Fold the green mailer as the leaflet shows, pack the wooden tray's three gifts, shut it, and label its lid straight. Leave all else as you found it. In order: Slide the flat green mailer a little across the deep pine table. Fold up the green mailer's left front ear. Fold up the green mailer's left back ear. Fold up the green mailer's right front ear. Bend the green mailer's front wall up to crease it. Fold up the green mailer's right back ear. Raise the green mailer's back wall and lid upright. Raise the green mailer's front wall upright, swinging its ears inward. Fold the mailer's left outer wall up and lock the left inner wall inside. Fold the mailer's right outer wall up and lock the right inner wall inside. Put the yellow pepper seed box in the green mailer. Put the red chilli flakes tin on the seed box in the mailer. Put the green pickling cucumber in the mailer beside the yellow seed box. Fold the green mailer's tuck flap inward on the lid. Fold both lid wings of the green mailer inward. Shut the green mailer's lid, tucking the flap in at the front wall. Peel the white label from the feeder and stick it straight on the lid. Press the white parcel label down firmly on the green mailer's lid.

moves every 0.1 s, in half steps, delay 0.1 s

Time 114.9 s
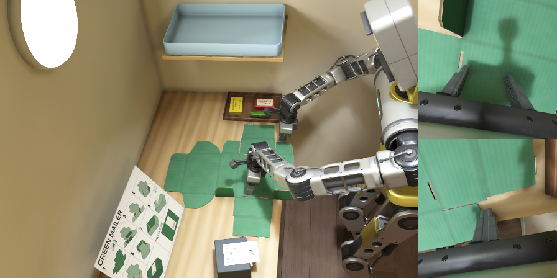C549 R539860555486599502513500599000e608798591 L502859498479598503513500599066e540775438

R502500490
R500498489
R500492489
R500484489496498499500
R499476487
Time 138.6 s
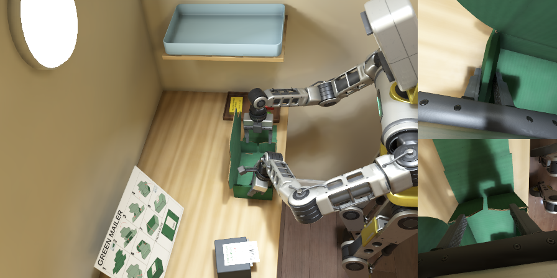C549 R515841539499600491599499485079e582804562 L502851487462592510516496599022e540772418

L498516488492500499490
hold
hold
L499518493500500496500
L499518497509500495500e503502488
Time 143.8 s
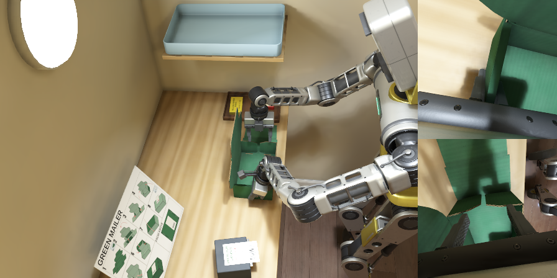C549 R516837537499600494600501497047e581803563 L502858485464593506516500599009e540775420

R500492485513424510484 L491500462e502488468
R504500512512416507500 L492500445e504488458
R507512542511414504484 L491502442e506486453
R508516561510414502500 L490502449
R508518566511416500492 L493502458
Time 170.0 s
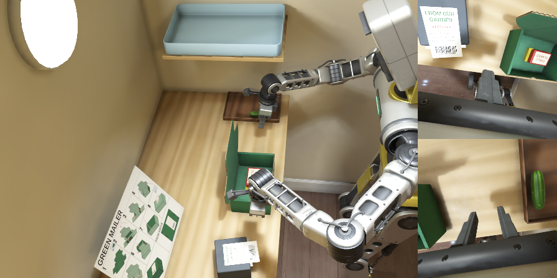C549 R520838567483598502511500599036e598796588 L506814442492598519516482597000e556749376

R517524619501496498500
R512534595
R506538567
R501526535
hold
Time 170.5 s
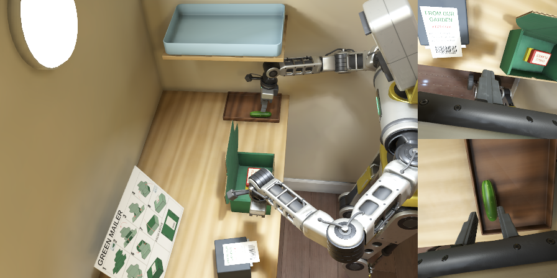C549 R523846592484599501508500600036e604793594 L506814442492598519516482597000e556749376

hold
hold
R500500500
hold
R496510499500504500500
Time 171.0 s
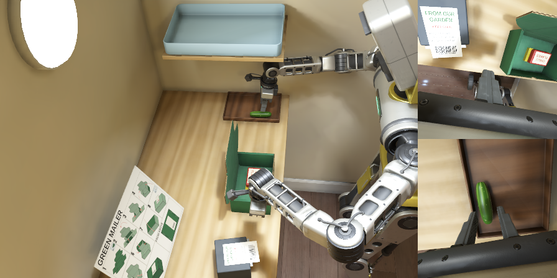C549 R523846593484599502508500600036e604793594 L506814442492598519516482597000e556749376

R489524500500510500500
R487538499500512500500
R491544501500510500500
R496540499
R498528499
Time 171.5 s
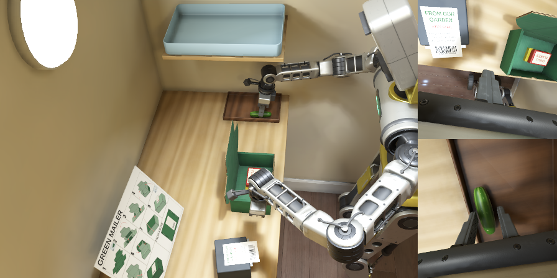C549 R521855593484599503516500599036e601796590 L506814442492598519516482597000e556749376

R500516500
hold
hold
R500500500500500500497
hold
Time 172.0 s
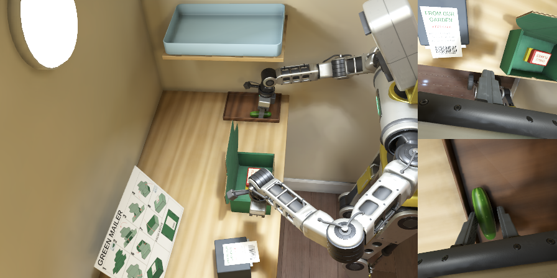C549 R521857593484599503516500599033e601797590 L506814442492598519516482597000e556749376

R500500500500500500497
hold
R500500500500500500497
hold
R500500500500500500497
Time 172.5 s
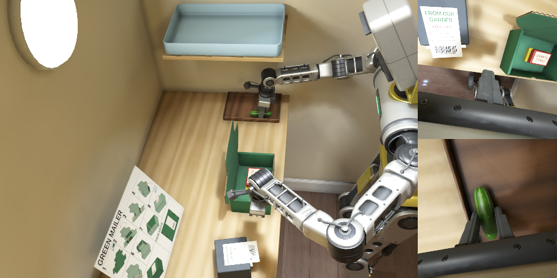C549 R521858593484599503516500599027e601797590 L506814442492598519516482597000e556749376

hold
R500500500500500500497
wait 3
R500476500
R499450493
R494436465
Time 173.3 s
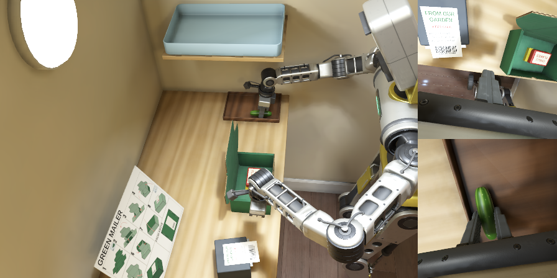C549 R521854593484599503516500599024e601795591 L506814442492598519516482597000e556749376

R491436430498500499500
R488448400e475504486
R485462382498500499500e468510472
R486470374
R485470371497500501500
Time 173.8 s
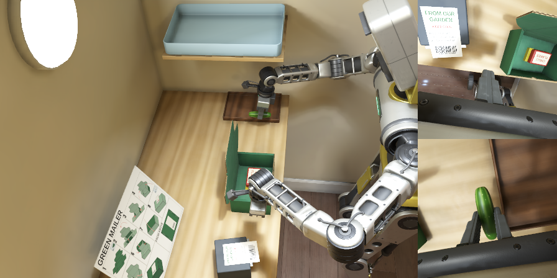C549 R518840569484599502516501599024e594797585 L506814442492598519516482597000e556749376

R485470371496500500500
R484472373
R482482372
R480494372
R478500371
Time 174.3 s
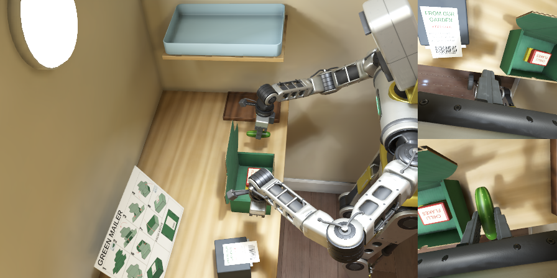C549 R514834534484599500516502599024e581800567 L506814442492598519516482597000e556749376

R478502371
R476502370497500501500
R476502370
R478502373
R477508379
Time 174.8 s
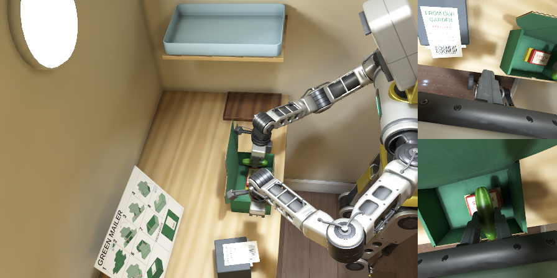C549 R508835499484599499516503599024e570797541 L506814442492598519516482597000e556749377

R482540409
R487574445
R491588479
R495584496
R497564503
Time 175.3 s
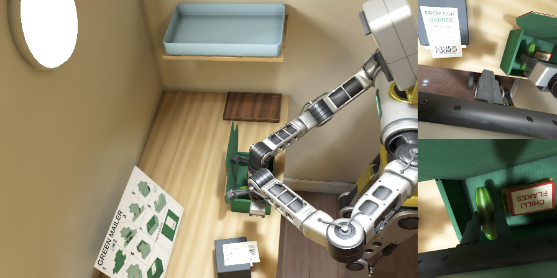C549 R504850482484599500516503599024e570796527 L506814442492598519516482597000e556749376

R499542504
R499522502
R502512501500500500511
hold
hold
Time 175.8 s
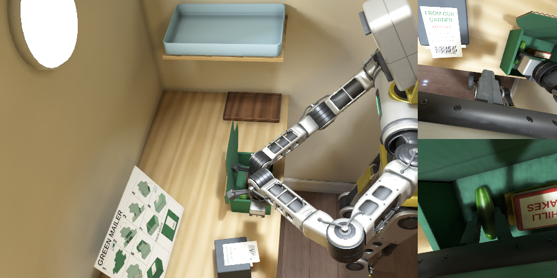C549 R504858482484599499516503599035e570796526 L506814442492598519516482597000e556749376

hold
hold
hold
R500472500e492496514
R500438500
R506408502
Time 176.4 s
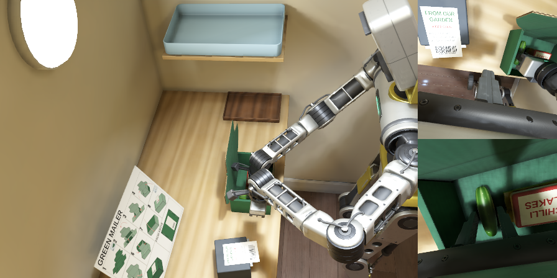C549 R504852482484599499516503599035e569796528 L506814442492598519516482597000e556749376

R514396508499500502492 L500498504
R523414535498500506500 L500494526496500499500
R531446568494500509486 L500488554493500497500
R537476597493502512500 L500480582490500498500
R542490611492502514492e532530560 L500474597490500498500e444480581
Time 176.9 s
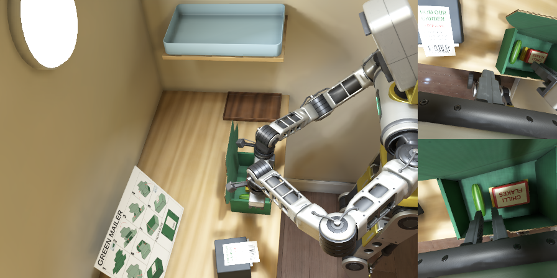C549 R511833495477597496516508598016e573801545 L506811452494599515516486598000e549748384

R543498614490502515500e573534615 L496474602490500498500e443476594
R544506610487500516493 L490478600489500496500
R541518592489500511500 L469484593487500495500
R533522563490500504500 L450488583489500496500
R517518533 L446494565491502496500
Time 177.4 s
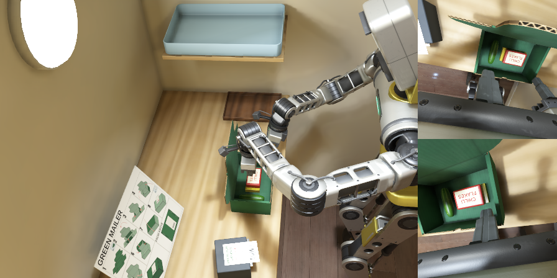C549 R521835520466593486515520597000e593807570 L500806478498600504515496599000e536745413

L455498549491502494500
R500502500500500500500 L473500526
hold
hold
hold
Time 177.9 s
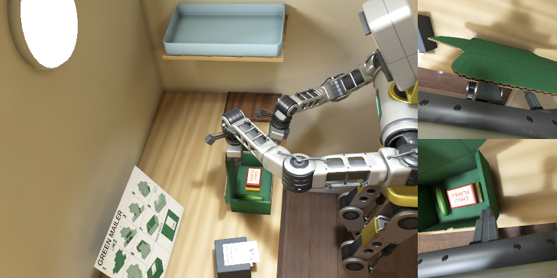C549 R522836522466593485515521597000e595808571 L494806484501600500516500599000e535745425

R500510500 L482506502
R501520498500502500500 L469512503
R501522498 L473518502501500503500
R498514499 L482520502500500506500
R500506500 L491522501501500513500
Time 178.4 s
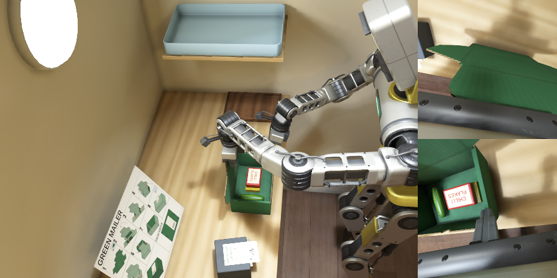C549 R522839521466593486516521597000e596808571 L488809485498600500516500599000e535747429

R500506500 L497524501503500519500e498500471
L503530499503500520500e501500466
L507532499501500520500e502504468
L521532496501500513500e501506470
L535534493500500506500e503506471
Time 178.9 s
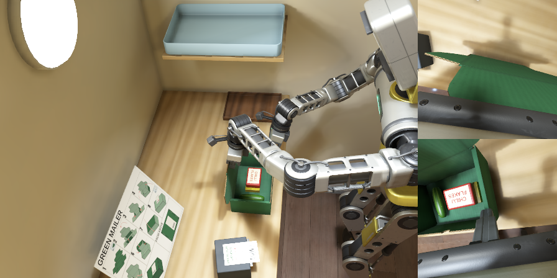C549 R522839521465593486516521597000e596808571 L489810485479598505516499599000e535746420

L542538491499500504500e503506475
L542542491499500504500e503510475
L535546493499500508500e503512482
L528552494500500511500
L517560496500500511500
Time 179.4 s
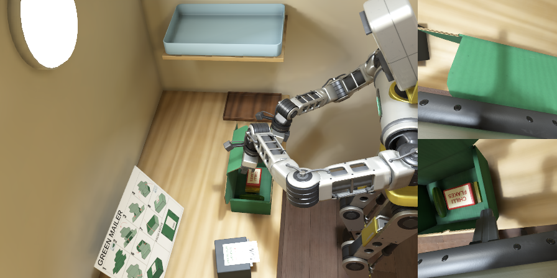C549 R522839521466593486516521597000e596808571 L499819483471596505516499599000e536748414

L505562498500500511500
L494564500500500511500
L486562503501500509500
L479552504
L481538503e499514513
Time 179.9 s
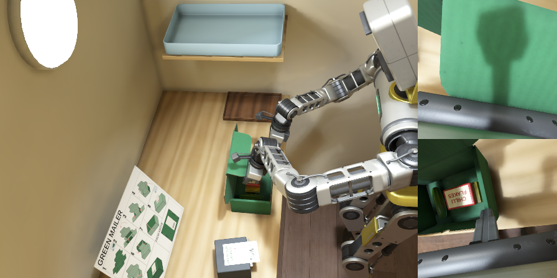C549 R522839521466593486516521597000e596808571 L497834483463593506516500599000e536756416

L509506499500500496500
L540474492501500492500
L556452479506500485500
R500502500 L555446464514500480500
R497484507496500500500 L537456444537502478500
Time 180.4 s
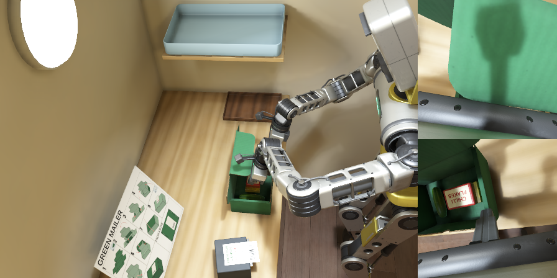C549 R522839521466593486516521597000e596809571 L506827479472595511516493598000e538752407

R492462520486500503500 L517472425553502480500e571506349
R481456548467500506500e531482542 L494482413560500485500e587514358
R470462574449500510500 L473486412558498491500e585518390
R463470593440500510500 L452492414552496495500
R453466591440500510500 L438492424548496500500
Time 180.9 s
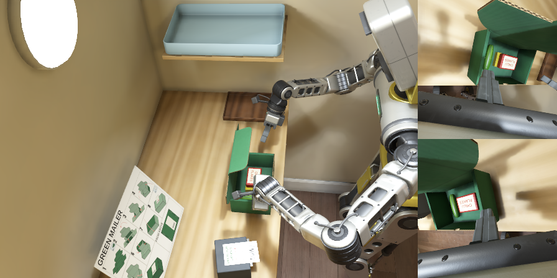C549 R516830536461580455514553584000e603805581 L503822458482581556512445583000e558756375

R433468566451500509500 L420498451539498500500
R417468536467500506500 L405500484529498498500
R416476512484498502500 L411502508520500499500
R430482502494500500500 L430502513513500501500
R460488497 L460502508506500500500
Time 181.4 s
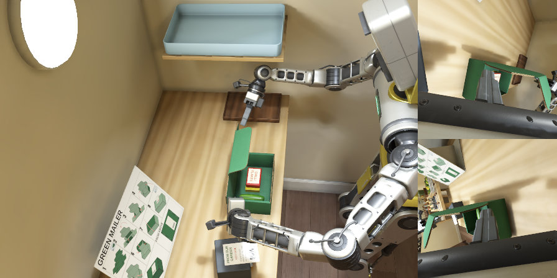C549 R496822546458564435511574566000e590800578 L481822452481564574511426566000e555767382

L486500503
hold
hold
hold
hold
R501500487 L505500515
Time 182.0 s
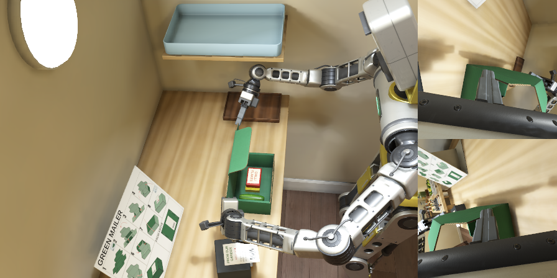C549 R494822545458564435511574566000e588799578 L479822452481564575511426566000e553768384

R501500477 L509500525
R506502479 L513502520
R511502487 L518502509e504490491
R519502486499498502500 L523502507
R523504485 L526504506
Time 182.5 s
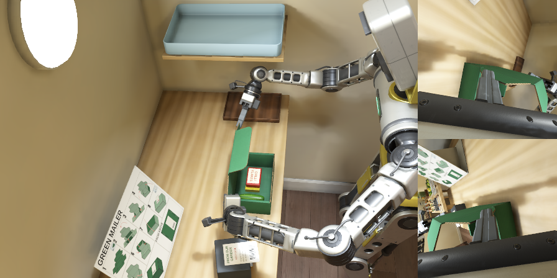C549 R496822542458564436511574567000e591801578 L482822455481564574511426566000e554766382

R526504484 L530504506
R529506481 L536506508
R532506474 L540506514
R533506466 L541506521
R530506458 L542506530
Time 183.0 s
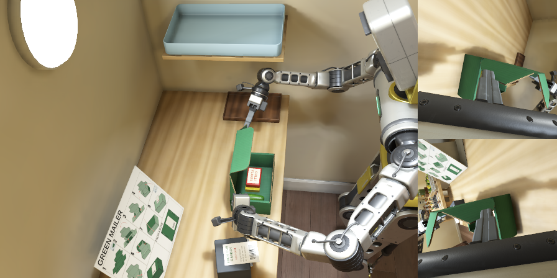C549 R504822539457564436510574566000e598805579 L490822456481564575511426566000e559765377

R524506451 L540506540
R511506446 L529506546
R500506446 L517504550
R492502450 L509502549
R489500463 L502500539
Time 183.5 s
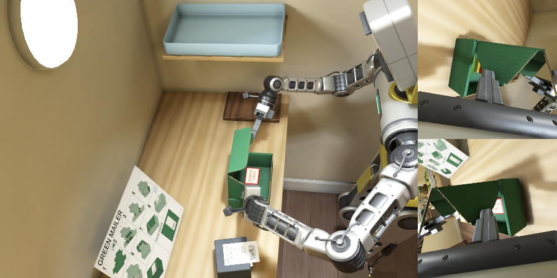C549 R508823526458564435510574566000e599808574 L498823467481564575511426566000e557765379

R496500499 L499500502
R504498538 L491498462e512496486
R498496564 L477496439e516496483
R483494571 L459494441
R465486555 L449488460
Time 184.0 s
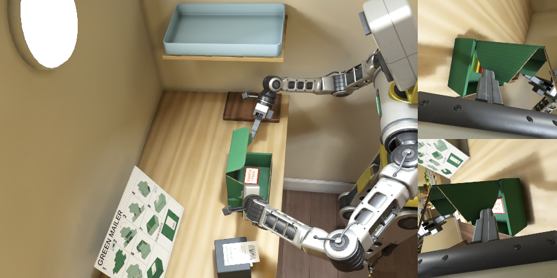C549 R506822532458564435510574566000e598805578 L495822462481564575511426566000e558765377

R455478527 L448480490
R454476497 L458474518
R461478478 L471476534499498502500
R478486480 L485486526
hold
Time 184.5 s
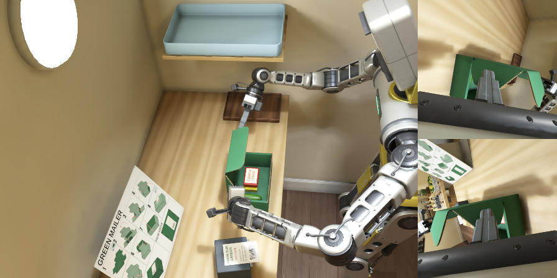C549 R496817535458564435510574566000e588801575 L484817463480563575511426566000e553764383

hold
hold
hold
R492500503 L492500503
R485500500 L486500507
R484500481 L490500524
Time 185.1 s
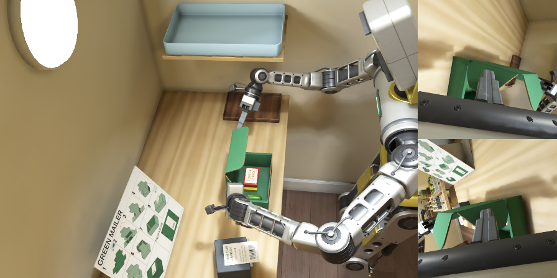C549 R494817535458564435510574566000e587800575 L483817464480564575511426566000e552765384

R487500463 L502500539
R494500461 L508500540e484494517
R498500467 L509500532
R501500470 L509500527
R500500474 L509500525
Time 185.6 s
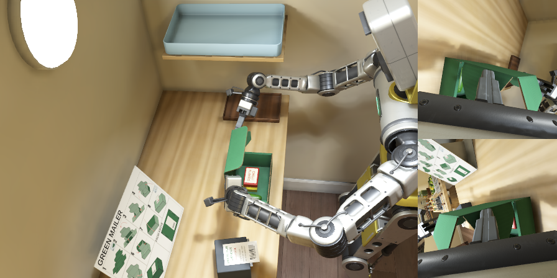C549 R492817527458564436510574567000e584801571 L483817471480564574511426566000e549764388

R506504481499500502500 L510504517502502501500
R514508486500500504500 L518508509503502503500
R526512484499498508500 L529512507503502508500
R533516483500498511500 L537516504503502510500
R540524481501498513500 L544522503502502512500
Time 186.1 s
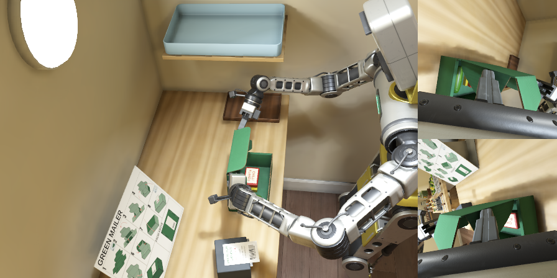C549 R496817525454562437507574567000e590804572 L487817472476562575515426565000e552764384

R544528481503498514500 L551528503503504514500
R547536480502496516500 L552536504502504516500
R544540481502496516500 L550540505502504516500
R542546482504498517500 L548546504502504516500
R537550482504498517500 L543548506504502517500
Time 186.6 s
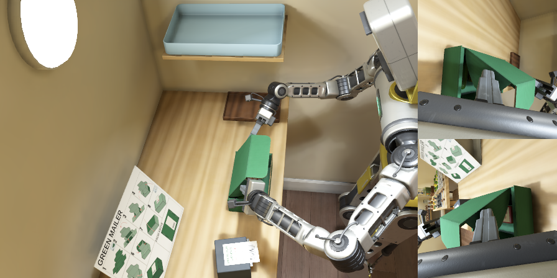C549 R507824523444555438495572569000e608811574 L498824470467555577526428564000e560767377

R528550483502498516500 L535548505502502516500
R522544487501498513500 L526544504501504513500
R513528499 L513528494501504507500
R509510516 L503510482
R506488539499498497500 L491488462499500497500
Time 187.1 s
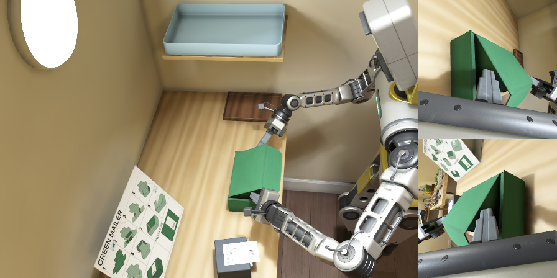C549 R513833523438549439486570570000e617813574 L504833469461549578535430562000e567776374

R509468549502498490500e497484529 L482472452497500490515
R526434527514502471500e474478528 L459460462490504472500
R546410497527508453500e439468529 L438458477482508452538e444466532
R543400468530512456500e411468514 L434456499477508450500
R529402438523510470500 L444460523471508458530
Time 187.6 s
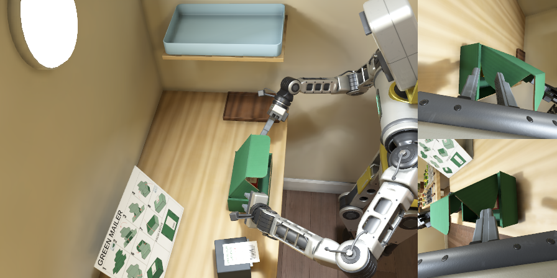C549 R520817528451570448505562579000e606807580 L494824460478564574520429567041e558769379

R511422403504506484500 L461466549471510471500
R492452379488500493500 L486478568472512483514
R484480379480496496500 L513492570476510490500
R483496396479494498500 L529500561483506495500
R490502434485496500500 L528504539490504498500
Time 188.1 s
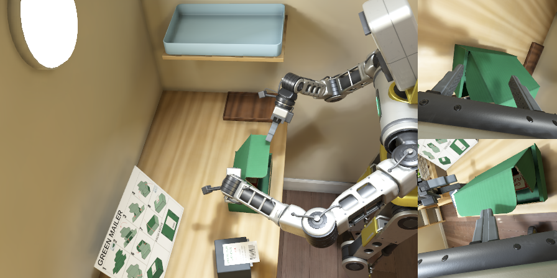C549 R520803501458573447513563577000e588807564 L489818475499582557513443581084e543762397

R495502474494498500500 L513504516
L503500503
R499500502
R500500500
hold
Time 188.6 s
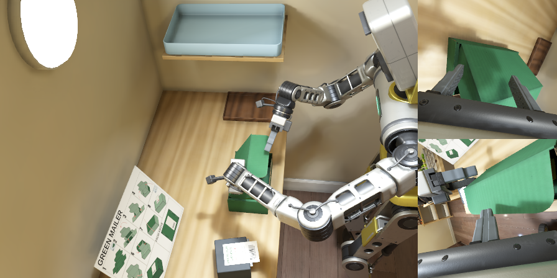C549 R519803495459571443512566574000e587808562 L492818478500584555514446583084e543762398

R498502499 L502502501
R494506498 L511510500
R498520495 L520520499
R520544488 L525532497
R540568486 L529540498
R541580488 L525546501e507512494
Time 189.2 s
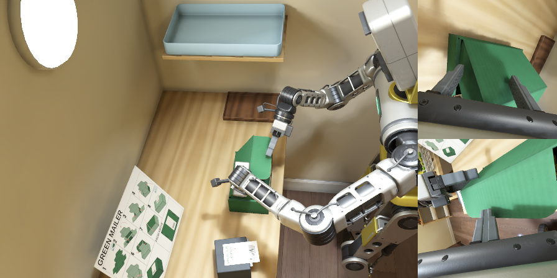C549 R523812493459571443512566574000e594811562 L497825478500583555514445583084e545765396

R531580493 L518546503501500498500
R513566499 L510536502505500498500
R499550502 L504526500507500499500
R488536504 L501518498
R479528504500500500500 L500516500
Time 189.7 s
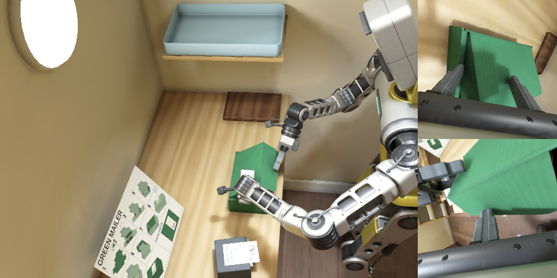C549 R526828492459571442512567574000e604815563 L500833479501581558513442580083e546769395

R474524507 L501512503497500501500
R470522510 L501512503496500500500
R469520513 L501512503
R473516515 L501512503498500499500
R483510510
